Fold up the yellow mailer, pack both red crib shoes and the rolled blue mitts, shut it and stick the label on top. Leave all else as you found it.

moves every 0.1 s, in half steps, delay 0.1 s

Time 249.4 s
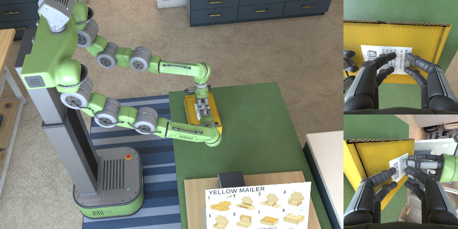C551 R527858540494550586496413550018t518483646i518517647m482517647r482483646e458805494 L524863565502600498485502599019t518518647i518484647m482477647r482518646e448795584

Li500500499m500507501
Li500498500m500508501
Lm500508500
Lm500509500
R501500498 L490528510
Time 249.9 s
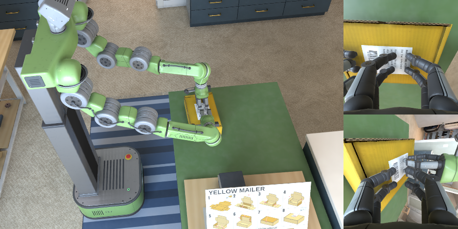C551 R527858540494550586496413550018t518483646i518517647m482517647r482483646e458805494 L524863564503600498485502599020t518518647i518483647m482478647r482517646e448795584

R501494486 L491526508m500510500
R503490474 L492524507m500510499e508502496
R504488472 L492522504t500499500m500509499e508506496
R504486472 L493518502503500505500r500501501
R502486471 L494516498r500501501
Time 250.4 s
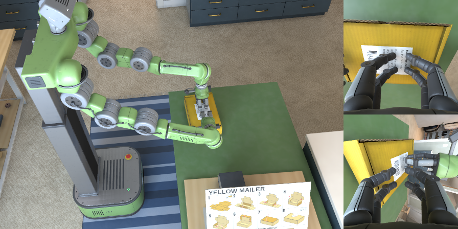C551 R528855534494550586496413550018t518483646i518517647m482517647r482483646e458804491 L524863564501600500485501599020t518518647i518482647m482487646r482517646e449795583

R501486470 L494514498m500501500
R504486470 L495512496i500499500m500499500
R504486470 L497504495t501500499m500497500
R502484466 L495486493m500496501
R503480461 L497472488499502502500m500495501
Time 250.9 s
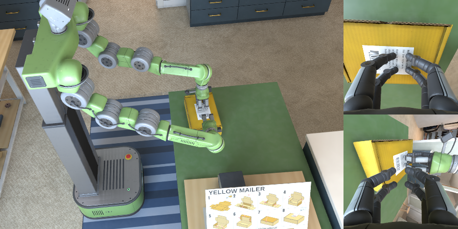C551 R529850525494550586497413550018t518483646i518517647m482517647r482483646e460800486 L524862563500600501485500599020t519518646i518482646m482486646r482519647e449794582

R500480462 L501470470
R498482468 L502480456t499500501
R498492483 L504492447
R498498496 L504506453
L503522474
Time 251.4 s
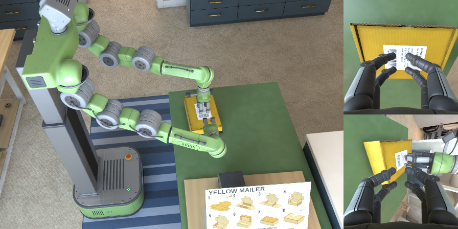C551 R530847517494550587497413550018t518483646i518517647m482517647r482483646e461796482 L526857552500600500486500599020t518518647i518482646m482483647r482518647e452789577

L499530492
L497526500
L498518503
L498516503
R496502502 L495514503m500499500
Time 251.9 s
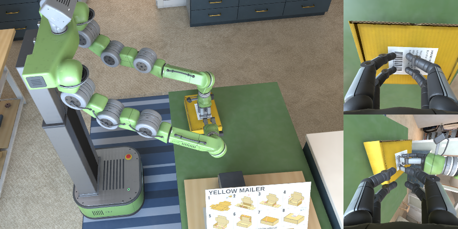C551 R530847518494550586497413550018t518483646i518517647m482517647r482483646e461796483 L526863550500600500486500599020t518518647i518482646m482483647r482518647e454789575

L496506505
L494496511
L493490522
L492490529
L490500528
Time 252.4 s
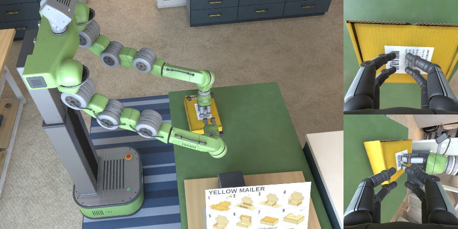C551 R530847518494550586497413550018t518483646i518517647m482517647r482483646e461796483 L526861552500600500485500599020t518518647i518482646m482482647r482518647e453790576

L491510521
L494516511
L498516503
L499512502
hold
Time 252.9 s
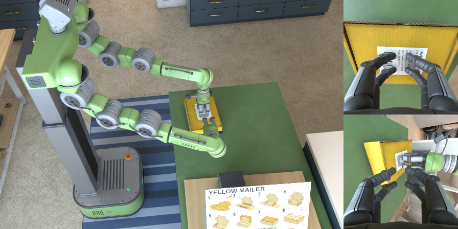C551 R530847518494550586497413550018t518483646i518517647m482517647r482483646e461796483 L525863556501600500485500599020t518518647i518482647m482483646r482518646e452792578

hold
hold
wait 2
R498500499
hold
Lm500498501
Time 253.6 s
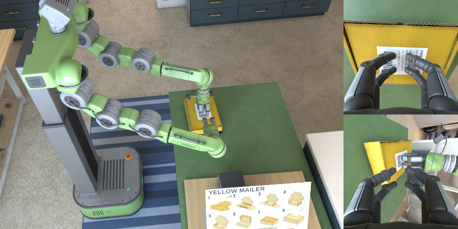C551 R530847517494550586496413550018t518483646i518517647m482517647r482483646e461796482 L526863556501600500485500599020t518518647i518482647m482483646r482518646e452792578

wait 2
Lt500504500i500496500m500493501r500505501
Lt500510500i500490500m500486501r500512501
Lt500515500i500485500m500478501r500520501e504502501
Lt500521499i500479500m500470500r500529500
Lt500520499i500476499m500466498r500534498
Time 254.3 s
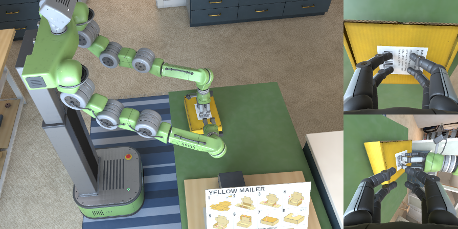C551 R530847517494550586497413550018t518483646i518517647m482517647r482483646e461796482 L526863556501600500485500599049t518533647i518468647m482468646r482530646e452793578

Lt500516500i500480500m500465497r500536497
Lm500473496r500529496
Li500491500m500488498
Li500490500m500509502r500493502
Lt500498500i500498501m500512504r500488504e502502497
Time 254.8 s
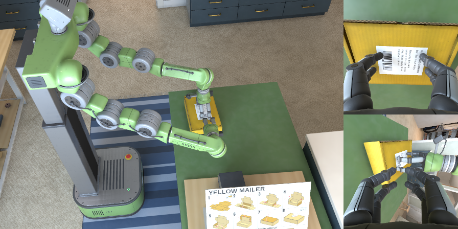C551 R530847517494550586497413550018t518483646i518517647m482517647r482483646e461796482 L526863556500600499485501599080t518549647i518453646m482435643r482567643e452793579

Lt500493500i500509501m500517504r500481505
L494508501t500485499i500522499m500523502r500475502
Lt500477497i500535495m500536498r500463498
Lt500472494i500545486m500547492r500450492
Lt500515501i500482501m500504500r500493500
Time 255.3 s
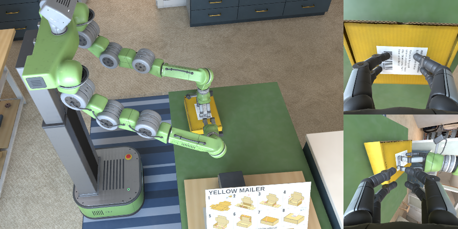C551 R530847517494550586497413550018t518483646i518517647m482517647r482483646e461797482 L526863556501600500486500599026t518525644i518483642m482448647r482556647e451793578

Lr500492500
Lm500505500r500490500
Li500484500m500506500r500489500
Li500489500m500507500r500488500
Li500492500m500508500r500487500
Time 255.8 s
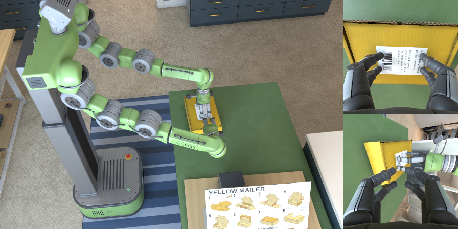C551 R530847517494550586497413550018t518483646i518517647m482517647r482483646e461797482 L526863556501600500486500599079t518549647i518454646m482447646r482555646e451794579

Li500493500m500509500r500486500
Lm500510500r500485500
Lm500511500r500484500
Lm500512500r500482500
Li500498501m500513501r500481500
Lm500514501r500480500
Li500499501m500515501r500479500
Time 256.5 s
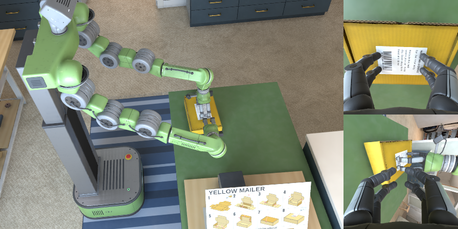C551 R530847517494550586497413550018t518483646i518517647m482517647r482483646e461797482 L526863556500600500486500599085t518549647i518449647m482447646r482553646e451793579

L494508501i500501500m500514500r500485500
Li500503500m500513500r500493501
Li500503500m500512500r500498501
Lr500502501
Lr500504501
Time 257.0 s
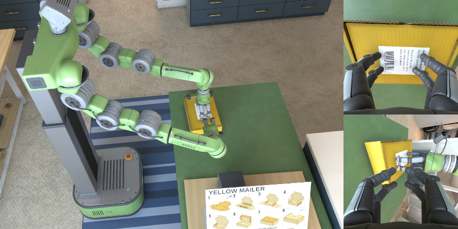C551 R530847517494550586497413550018t518483646i518517647m482517647r482483646e461797482 L526863555501600500486500599084t518549647i518450647m482452647r482537646e451793578

L494496508r500506501
L494472511r500507501
L488454528m500503500r500507500
L474452559m500493500r500506500
L461460584m500490500
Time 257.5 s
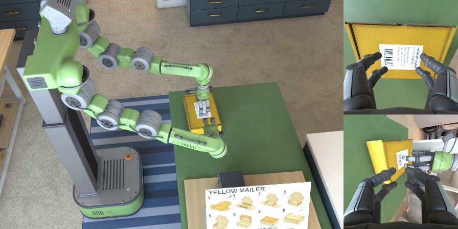C551 R530847517494550586497413550018t518483646i518517647m482517647r482483646e461797482 L524856560500600500486500599083t518550647i518450647m482461647r482545647e450792580

L458464595
L459468597
L461468597
L469476575
L484490536
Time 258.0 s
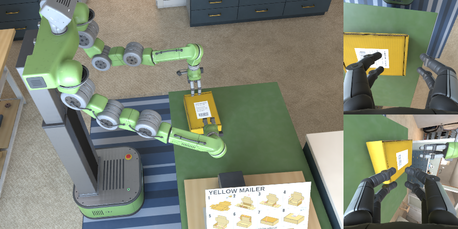C551 R530847517494550586497413550018t518483646i518517647m482517647r482483646e461797482 L514846585501600500485500599083t518550647i518450647m482452647r482548647e438794592

L495500509
hold
L497502500
hold
hold
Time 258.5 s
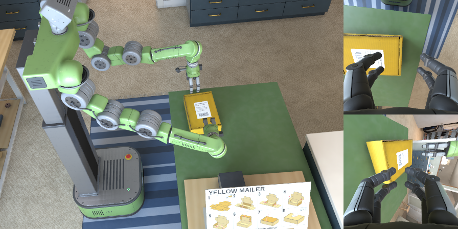C551 R530847517494550586497413550018t518483646i518517647m482517647r482483646e461797482 L513845587500600500486500599083t518550647i518450647m482452647r482548647e436794594

hold
hold
hold
hold
hold
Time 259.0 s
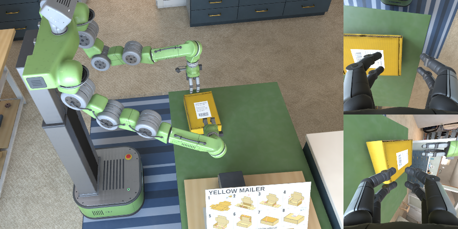C551 R530847517494550586497413550018t518483646i518517647m482517647r482483646e461797482 L513846587500600500486500599083t518550647i518450647m482452647r482548647e436794594

hold
hold
hold
hold
hold
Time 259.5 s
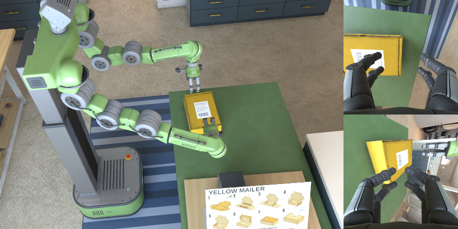C551 R530847517494550586497413550018t518483646i518517647m482517647r482483646e461797482 L513846587500600500486500599083t518550647i518450647m482452647r482548647e436794594

done
